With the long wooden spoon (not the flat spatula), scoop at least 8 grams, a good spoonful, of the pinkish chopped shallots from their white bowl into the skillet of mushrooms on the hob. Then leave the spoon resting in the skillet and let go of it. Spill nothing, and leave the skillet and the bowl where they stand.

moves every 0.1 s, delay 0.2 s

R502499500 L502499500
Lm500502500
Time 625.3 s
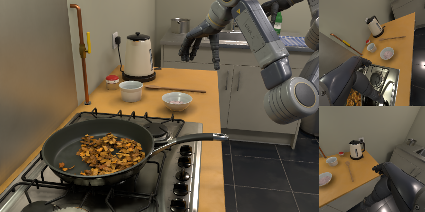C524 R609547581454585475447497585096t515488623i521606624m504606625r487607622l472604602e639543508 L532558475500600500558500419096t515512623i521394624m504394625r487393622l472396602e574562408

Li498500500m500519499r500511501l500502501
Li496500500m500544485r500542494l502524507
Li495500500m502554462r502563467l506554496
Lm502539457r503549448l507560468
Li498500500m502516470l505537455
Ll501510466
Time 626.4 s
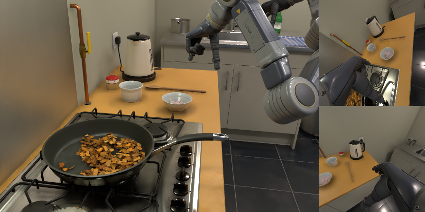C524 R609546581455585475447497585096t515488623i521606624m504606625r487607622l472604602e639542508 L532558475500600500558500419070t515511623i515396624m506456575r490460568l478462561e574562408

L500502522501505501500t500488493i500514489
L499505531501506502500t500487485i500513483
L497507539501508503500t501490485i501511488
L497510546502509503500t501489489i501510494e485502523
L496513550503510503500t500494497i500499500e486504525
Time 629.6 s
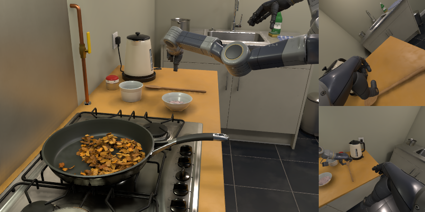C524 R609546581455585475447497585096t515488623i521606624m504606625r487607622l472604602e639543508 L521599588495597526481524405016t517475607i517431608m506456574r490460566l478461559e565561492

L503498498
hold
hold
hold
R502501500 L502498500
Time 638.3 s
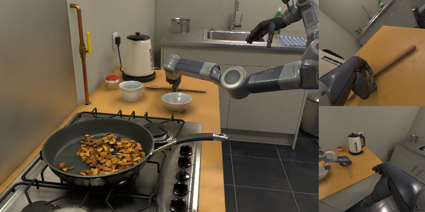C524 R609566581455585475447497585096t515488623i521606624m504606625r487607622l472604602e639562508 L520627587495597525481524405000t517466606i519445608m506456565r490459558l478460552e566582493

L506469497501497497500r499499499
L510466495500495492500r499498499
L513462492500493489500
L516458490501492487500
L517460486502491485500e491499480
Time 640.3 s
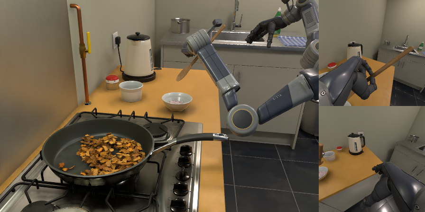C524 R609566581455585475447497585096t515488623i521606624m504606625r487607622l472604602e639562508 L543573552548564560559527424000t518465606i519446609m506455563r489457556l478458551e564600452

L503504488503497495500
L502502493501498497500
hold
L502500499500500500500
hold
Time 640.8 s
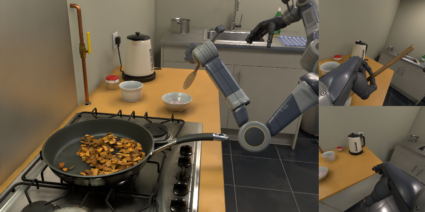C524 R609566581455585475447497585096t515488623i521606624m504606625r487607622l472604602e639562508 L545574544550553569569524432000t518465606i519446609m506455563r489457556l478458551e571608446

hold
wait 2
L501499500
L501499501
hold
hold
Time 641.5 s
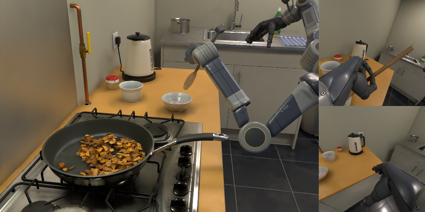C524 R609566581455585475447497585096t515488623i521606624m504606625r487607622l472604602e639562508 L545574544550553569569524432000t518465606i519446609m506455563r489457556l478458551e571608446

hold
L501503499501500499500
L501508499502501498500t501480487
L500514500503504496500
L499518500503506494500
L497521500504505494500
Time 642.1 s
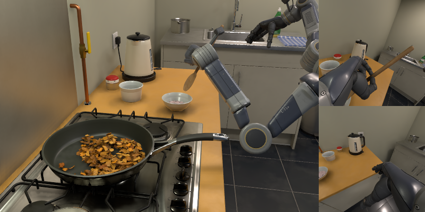C524 R609566581455585475447497585096t515488623i521606624m504606625r487607622l472604602e639562508 L544576544551551569569524432000t518465606i519446609m506455563r489457556l478458551e572610446

L496522499504504494500
L496522498502502495500
L497520498
L501517499498500505500
L505515501496500511500
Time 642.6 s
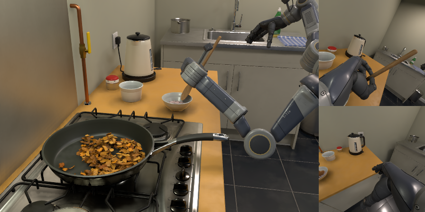C524 R609566581455585475447497585096t515488623i521606624m504606625r487607622l472604602e639562508 L542587543562541567566520427000t516465606i519446609m506455563r489457556l478458551e578616448

L506513502495500514500t503481488i505521483e502500495
L506512501495500514500
L506512501494500514500
L505513501494500515500
L502513500494500515500
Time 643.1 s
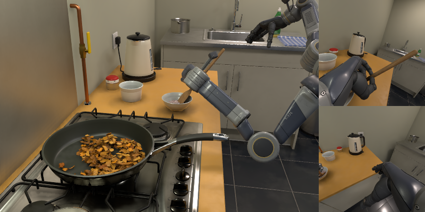C524 R609566581455585475447497585096t515488623i521606624m504606625r487607622l472604602e639562508 L543596544553555564561527426000t517465606i519446609m506455563r489457556l478458551e580617447

L500513499494500515500
L498512498495500515500
L497511498495500514500
L498509499494500514500
L500507499494500515500
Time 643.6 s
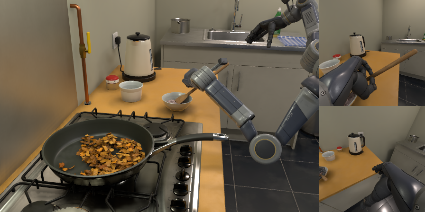C524 R609566581455585475447497585096t515488623i521606624m504606625r487607622l472604602e639562508 L543604543535574557553535423000t517465606i519446609m506455563r489457556l478458551e582619445

L502506500495500515500e500499496
L503505500495500515500
L505504501494500515500
L508505502494500514500
L509505503494500514500
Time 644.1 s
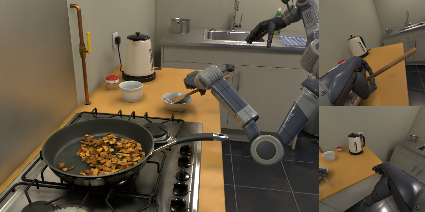C524 R609566581455585475447497585096t515488623i521606624m504606625r487607622l472604602e639562508 L541609543512586549542540419000t517465606i519446609m506455563r489457556l478458551e583619444

L508505503494500515500
L508502502495500515500
L508499502495500513500
L506496501496500510500
L504494501498500506500
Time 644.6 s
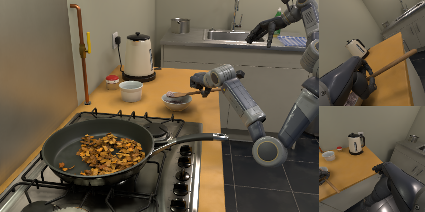C524 R609566581455585475447497585096t515488623i521606624m504606625r487607622l472604602e639562508 L544612544487591539531541414000t517465606i519446609m506455563r489457556l478458551e585621444

hold
L502498500
hold
hold
hold
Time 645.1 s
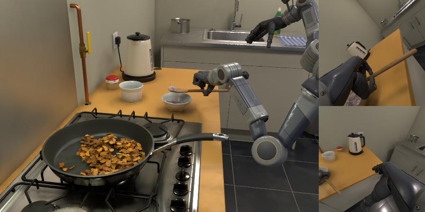C524 R609566581455585475447497585096t515488623i521606624m504606625r487607622l472604602e639562508 L545611544478591536527541413000t517465606i519446609m506455563r489457556l478458551e585620444

hold
hold
hold
hold
L501498500501500501500
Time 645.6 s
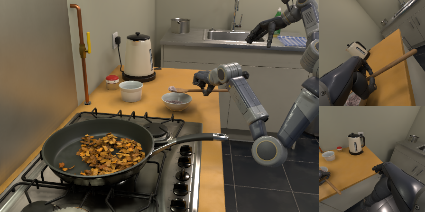C524 R609566581455585475447497585096t515488623i521606624m504606625r487607622l472604602e639562508 L545611544479591536527541413000t517465606i519446609m506455563r489457556l478458551e585620444

L501496500503499502500
L499492500503497501500
L496488500501495500500
L492484499500492500500
L487482497500489501500
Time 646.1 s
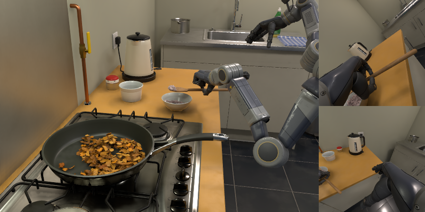C524 R609566581455585475447497585096t515488623i521606624m504606625r487607622l472604602e639562508 L544610544477589538528544415000t517465606i519446609m506455563r489457556l478458551e586621444

L483481494500486501500e486490505
L478481490500484500500e485489504
L474483486500483500500
L472487484500483500500
L470490482500483501500
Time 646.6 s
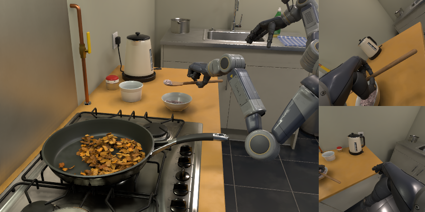C524 R609566581455585475447497585096t515488623i521606624m504606625r487607622l472604602e639562508 L535601542469589532546544423000t517465606i519446609m506455563r489457556l478458551e579616447

L468491480500482501500
L467493479500482500500e491492502
L466495478500482500500e491491501
L465496476499482500500e492492501
L464496475500483501500e493492502
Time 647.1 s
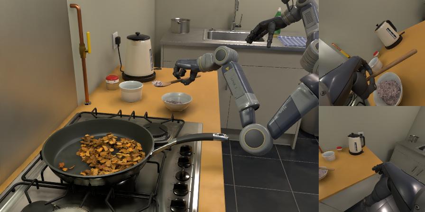C524 R609566581455585475447497585096t515488623i521606624m504606625r487607622l472604602e639562508 L517596532460589521569544442000t517465606i519446609m506455563r489457556l478458551e574612449

L463497474500483501500e493492502
L463498472500482501500e492491502
L463499471500482500500
L462499469500482500500
L462500468499483501500
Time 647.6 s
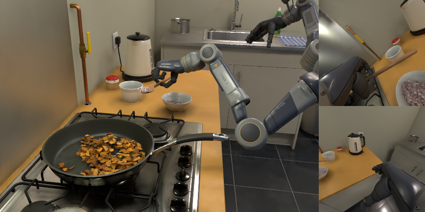C524 R609566581455585475447497585096t515488623i521606624m504606625r487607622l472604602e639562508 L496595517456589506584544468000t517465606i519446609m506455563r489457556l478458551e570608450

L462501468499483501500e490486502
L462502467500483500500e489484502
L463502466500483501500e490484504
L465500467502484501500t502481489
L467497469505484501500
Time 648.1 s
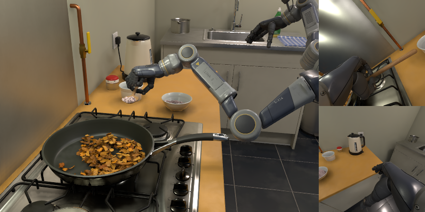C524 R609566581455585475447497585096t515488623i521606624m504606625r487607622l472604602e639562508 L474596499457590491590543497000t517465606i519446609m506455563r489457556l478458551e565601451

L471493472508485502500
L474490475510486504500
L478488477511487504500
L481487478512489505500
L483486479513490506500
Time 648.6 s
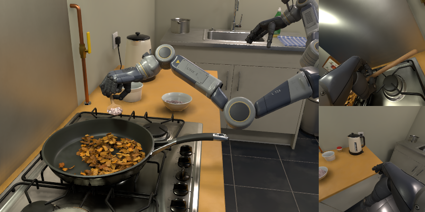C524 R609566581455585475447497585096t515488623i521606624m504606625r487607622l472604602e639562508 L456594483458590489586543528000t517465606i519446609m506455563r489457556l478458551e560592455

L486486479513490506500
L490484480514493507500
L495484481515495508500e500499488
L498484481515496509500
L499485482515496509500
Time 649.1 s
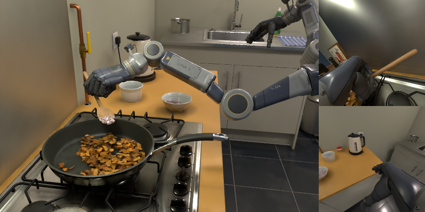C524 R609566581455585475447497585096t515488623i521606624m504606625r487607622l472604602e639562508 L446587472450587503574541553000t517465606i519446609m506455563r489457556l478458551e558586455

L501486482515497509500
L502487482515497509500
L504488483515497509500
L505488483514497509500
L506489482514496509500
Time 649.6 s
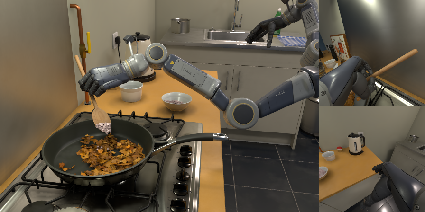C524 R609566581455585475447497585096t515488623i521606624m504606625r487607622l472604602e639562508 L444579463436574522563534569000t517465606i519446609m506455563r489457556l478458551e560590448

L508490481514496509500
L509492483514497509500
L509493485512498509500
L507495488510498507500
L506496490508498505500
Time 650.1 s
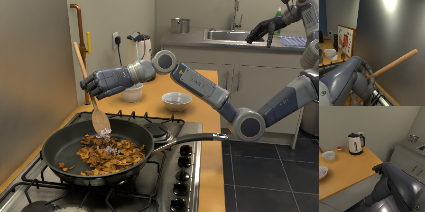C524 R609566581455585475447497585096t515488623i521606624m504606625r487607622l472604602e639562508 L446574454423554535554523581000t517465606i519446609m506455563r489457556l478458551e564598445

L505497493505499504500
L504498495503499503500
L503498498
hold
hold
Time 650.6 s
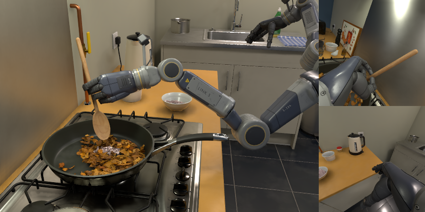C524 R609566581455585475447497585096t515488623i521606624m504606625r487607622l472604602e639562508 L448572449418541539549517585000t517465606i519446609m506455563r489457556l478458551e567603444

hold
L503496502500501500500
L505493505500502500500e499498496
L509488509500504500500
L513484514500506500500
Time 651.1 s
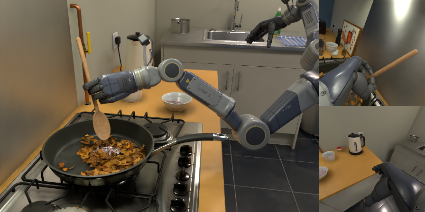C524 R609566581455585475447497585096t515488623i521606624m504606625r487607622l472604602e639562508 L449572450418541540550517585000t517465606i519446609m506455563r489457556l478458551e567603444

L517480522500508500500
L520479528500510500500
L524479533500512500500t503482490i505521482
L527480536499513499500e499498500
L529483538499513499500e499498500
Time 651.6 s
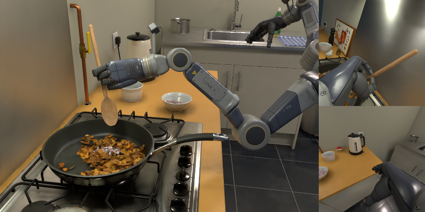C524 R609566581455585475447497585096t515488623i521606624m504606625r487607622l472604602e639562508 L456563460423541549560517578000t517465606i519446609m506455563r489457556l478458551e567602444

L530485539500513500500e500500503
L530488540500513500500e500502505
L530491540500513500500e500502506
L531493540500513500500e500502507
L531494539499513500500e501502507
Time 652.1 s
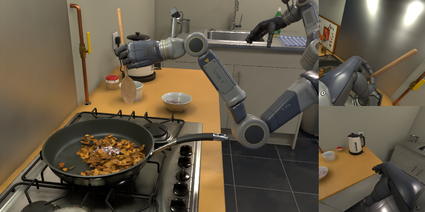C524 R609566581455585475447497585096t515488623i521606624m504606625r487607622l472604602e639562508 L471555481438542566577517562000t517465606i519446609m506455563r489457556l478458551e567602445

L532497539499513500500e501503507
L532498540500514500500
L532500539500514499500
L532501539499513500500
L532503539499513500500e503505508
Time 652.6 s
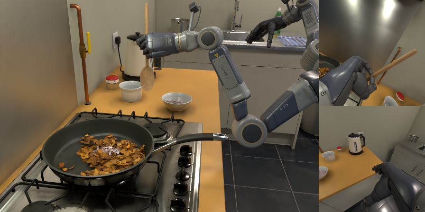C524 R609567581455585475447497585096t515488623i521606624m504606625r487607622l472604602e639562508 L489553504456543579589518541000t517465606i519446609m506455563r489457556l478458551e567604449

L533505539500514500500e503505507
L533507537500514500500e504506508
L533508537500514500500e505507510
L532510537499514500500e506507510
L532513537499514500500e507508510
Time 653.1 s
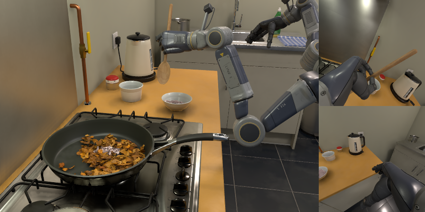C524 R609566581455585475447497585096t515488623i521606624m504606625r487607622l472604602e639562508 L507556525477544587597517517000t517465606i519446609m506455563r489457556l478458551e569607454

L532516536500514500500e509510509
L532517534500513500500e510511507
L529519531500513500500e510510506
L525519526500512501500e510510504
L520518520500510500500
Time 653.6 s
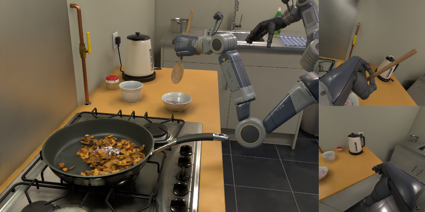C524 R609566581455585475447497585096t515488623i521606624m504606625r487607622l472604602e639562508 L525564545500545590598517492000t517465606i519446609m506455563r489457556l478458551e573612459

L516515514499507500500
L511511509499505500500
L507507505500503500500
hold
L502500500
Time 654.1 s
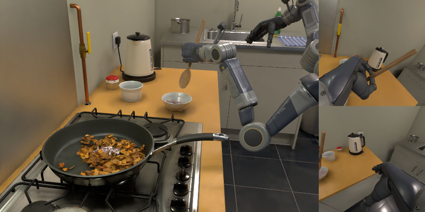C524 R609566581455585475447497585096t515488623i521606624m504606625r487607622l472604602e639562508 L535574556514545588595518475000t517465606i519446609m506455563r489457556l478458551e578616460

hold
hold
L501503499501500500500
L501508499
L500514499503500499500
L500518498504499498500
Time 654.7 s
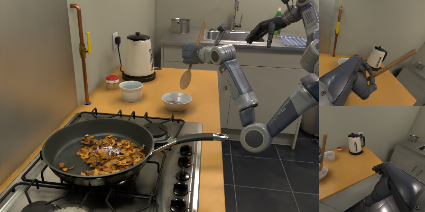C524 R609566581455585475447497585096t515488623i521606624m504606625r487607622l472604602e639562508 L535575556516545588595517474000t517465606i519446609m506455563r489457556l478458551e579618460

L498520495505499498500
L497520494505499498500
L498521495
L500520497499500500500
L502517501494500504500
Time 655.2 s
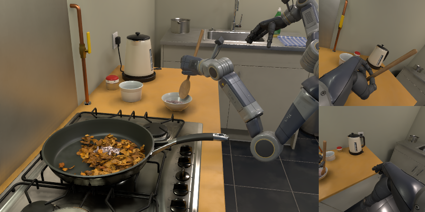C524 R609566581455585475447497585096t515488623i521606624m504606625r487607622l472604602e639562508 L534585555516538591596516477000t517465606i519446609m506455563r489457556l478458551e589625458

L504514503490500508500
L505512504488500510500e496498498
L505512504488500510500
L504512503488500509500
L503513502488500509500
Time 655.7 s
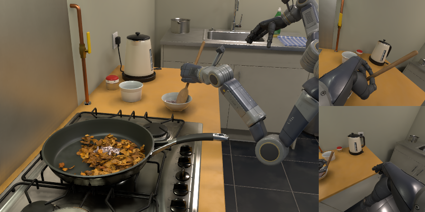C524 R609566581455585475447497585096t515488623i521606624m504606625r487607622l472604602e639562508 L534595555512550586594522475000t517465606i519446609m506455563r489457556l478458551e591626457

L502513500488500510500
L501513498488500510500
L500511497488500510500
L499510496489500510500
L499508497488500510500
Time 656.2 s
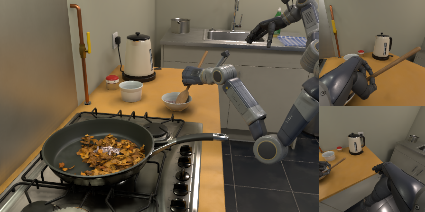C524 R609566581455585475447497585096t515488623i521606624m504606625r487607622l472604602e639562508 L534603555501569572589533468000t517465606i519446609m506455563r489457556l478458551e591626457

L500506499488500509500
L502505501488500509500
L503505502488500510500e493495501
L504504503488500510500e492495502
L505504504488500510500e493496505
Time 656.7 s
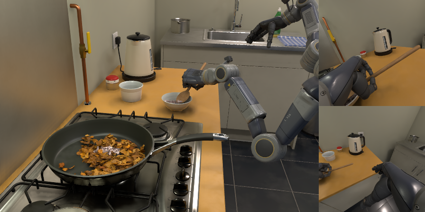C524 R609566581455585475447497585096t515488623i521606624m504606625r487607622l472604602e639562508 L533609553487582555582540460000t518466607i519447608m506455563r489457556l478458551e589625457

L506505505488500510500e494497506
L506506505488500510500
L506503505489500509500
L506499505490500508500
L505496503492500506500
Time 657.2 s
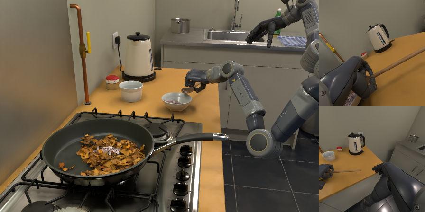C524 R609566581455585475447497585096t515488623i521606624m504606625r487607622l472604602e639562508 L534612555470589536574545450000t518466607i519447608m506455563r489457556l478458551e586623460

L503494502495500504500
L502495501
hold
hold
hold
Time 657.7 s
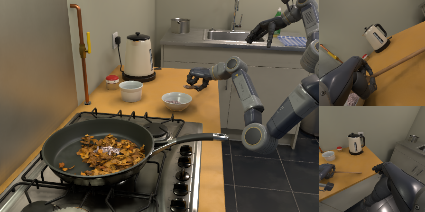C524 R609566581455585475447497585096t515488623i521606624m504606625r487607622l472604602e639562508 L535611556462589525570546444000t518466607i519447608m506455563r489457556l478458551e583620463

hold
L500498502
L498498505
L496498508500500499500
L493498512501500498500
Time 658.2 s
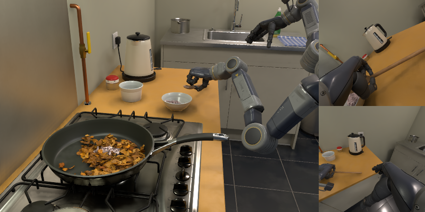C524 R609566581455585475447497585096t515488623i521606624m504606625r487607622l472604602e639562508 L535611556462589525570546445000t518466607i519447608m506455563r489457556l478458551e582620463

L490499516501501496500
L488500519502502493500
L487502522503502490500
L485505522503502488500e486482514
L485508522503503487500
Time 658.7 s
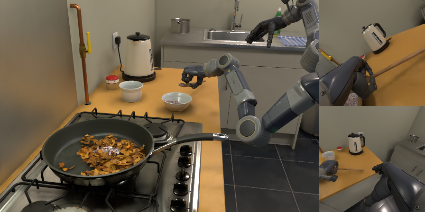C524 R609566581455585475447497585096t515488623i521606624m504606625r487607622l472604602e639562508 L530611564468591527572541444000t518466607i519447608m506455563r489457556l478458551e578615469

L486511521503503487500
L489514517503502489500
L492514513502502492500
L495514509501501496500
L497513507
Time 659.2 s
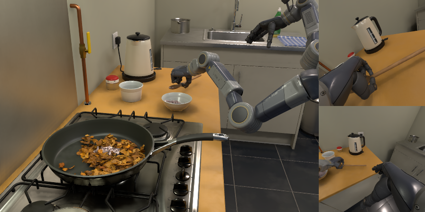C524 R609566581455585475447497585096t515488623i521606624m504606625r487607622l472604602e639562507 L523617576491594532577527442000t518466607i519447608m506455563r489457556l478458551e573607476

L499512504501500500500
L500510501
L501507500t501482490i505518484
L501505500t500483491i504517485
L501503500
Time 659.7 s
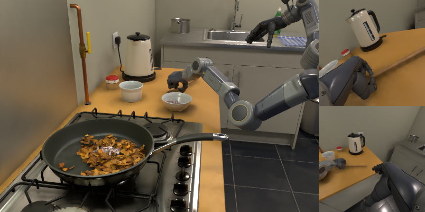C524 R609566581455585475447497585096t515488623i521606624m504606625r487607622l472604602e639562507 L521624580496594533578524442000t518466607i519447608m506455563r489457556l478458551e574607478

Lt500488494i503514489
Lt499492496i502511491m500500499l500499499
hold
Lt500492496
Li501511492m500500501l501500500
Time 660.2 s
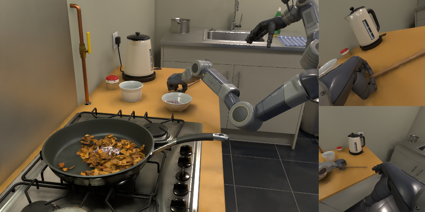C524 R609566581455585475447497585096t515488623i521606624m504606625r487607622l472604602e639562507 L521626580496594533578524442000t517466607i520447608m506455562r489457556l478458551e574608478

hold
hold
hold
hold
hold
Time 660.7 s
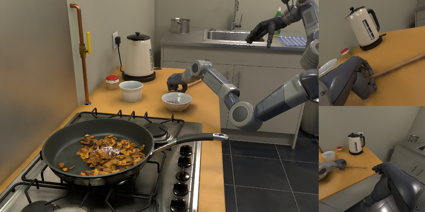C524 R609566581455585475447497585096t515488623i521606624m504606625r487607622l472604602e639562507 L521626580496594533578524442000t517466607i520447608m506455563r489457555l478458550e574608478

hold
Lt501494497i501508494
Lt500498499i500502498
Lt500501500i500499500
Lt500503500i500498500
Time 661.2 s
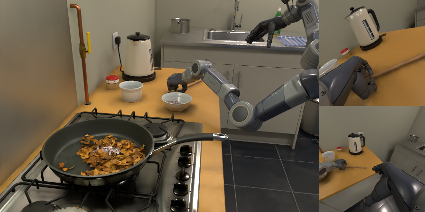C524 R609566581455585475447497585096t515488623i521606624m504606625r487607622l472604602e639562507 L521626580496594533578524442000t517466607i519447608m506455563r489457555l478458550e574608478

Lt500504500i500497500
Lt500505500i500495500
Lt499509498i498487499m500501505r500501502l501502503
Lt499511499m500502507r500502506l501502506
Lt499511500m500502508r501504506l500502504
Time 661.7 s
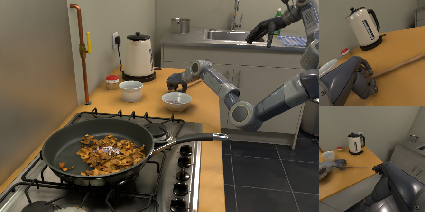C524 R609566581455585475447497585096t515488623i521606624m504606625r487607622l472604602e639562507 L521626580496594533578524442008t517471607i519441608m506455563r489457556l478458550e574608478

Lt500508501m500500506r500502506l501502503
L502500500t501505500m500499504r500499503l501502503
L503498500499500501500r500499503
L504496501497499502500t502502500r500500502
L505493504495497504500t501500500m500500501l500500501
